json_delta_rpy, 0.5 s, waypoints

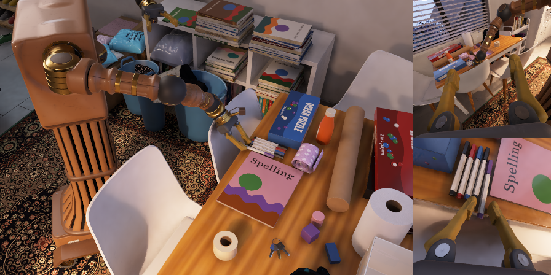R 612 -314 19, 52 -51 -69, -70 -71 1, 24. L 406 129 323, 19 -97 -13, -98 -20 7, 100. Camera 184 -1289 1072, 20 69 -69, 96 -28 -1

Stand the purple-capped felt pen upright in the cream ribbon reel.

{"right": {"position": {"x": 0.6, "y": -0.7, "z": 2.2}, "grip": 0.00}, "left": {"position": {"x": 0.0, "y": -0.1, "z": 0.0}, "rotation": {"roll": 0.1, "pitch": 0.0, "yaw": 0.1}}}
